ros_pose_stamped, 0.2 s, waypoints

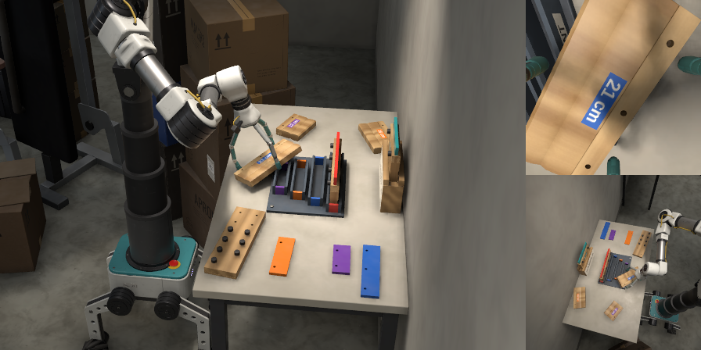R 418 -72 45, 32 0 -95, -67 71 -23, 145, tips 0 -79 199, 69 40 199, -68 40 200. Base. Camera 669 -2068 1381, -10 82 -57, 99 13 0
pose: {position: {x: 0.4184, y: -0.0718, z: 0.0451}, orientation: {x: -0.378, y: 0.911, z: -0.061, w: 0.151}}
gripper: {position: 0.1454}
thumb: {thumb_x: 0.0000, thumb_y: -0.0792, thumb_z: 0.1993}
index: {index_x: 0.0686, index_y: 0.0397, index_z: 0.1995}
middle: {middle_x: -0.0683, middle_y: 0.0396, middle_z: 0.1997}
base: {forward: 0.0000, left: 0.0000, turn_left: 0.000}

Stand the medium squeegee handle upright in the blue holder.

pose: {position: {x: 0.4184, y: -0.0719, z: 0.0445}, orientation: {x: -0.378, y: 0.911, z: -0.060, w: 0.152}}
gripper: {position: 0.1393}
thumb: {thumb_x: 0.0000, thumb_y: -0.0732, thumb_z: 0.1993}
index: {index_x: 0.0641, index_y: 0.0372, index_z: 0.1995}
middle: {middle_x: -0.0638, middle_y: 0.0371, middle_z: 0.1997}
base: {forward: 0.0000, left: 0.0001, turn_left: 0.000}
